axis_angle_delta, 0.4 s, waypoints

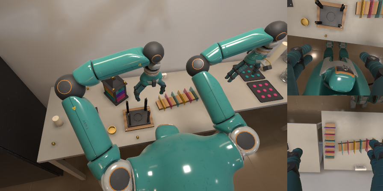R 298 -438 407, 0 0 -100, 0 100 0, 126, tips 0 -75 146, 12 74 147, -12 74 147. L 319 30 382, 0 0 -100, 0 -100 0, 95, tips 0 59 146, 12 -54 147, -12 -54 147. Base. Camera -83 189 953, 57 -19 -80, -27 -96 3

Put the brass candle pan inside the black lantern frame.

right position: 0.0 0.0 0.0
left position: 1.7 7.4 -5.9; rotation: 0.95 0.27 -0.17 0.2; gripper: 7.4; thumb: 0.0 -1.1 0.0; index: 0.0 1.0 0.0; middle: 0.0 1.0 0.0
base: 0.0 0.0 0.0
